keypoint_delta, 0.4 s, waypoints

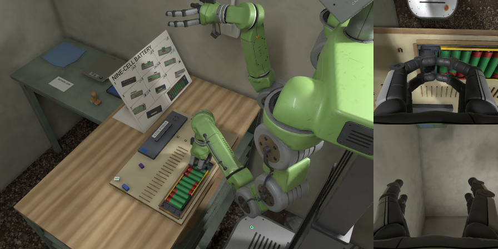R -18 570 1048, -84 18 51, -52 0 -85, 126, tips 18 -74 147, 18 74 147, -18 74 147, -18 -74 147. L 54 1077 747, 0 100 0, -52 0 -85, 0, tips 18 8 130, 18 -7 131, -18 -7 131, -18 8 131. Base. Camera 1120, 0 75 67, 100 0 0

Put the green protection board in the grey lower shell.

R500500500 L500502501500501499500501499t500496497i500508495m500509495r500491495 B500500500
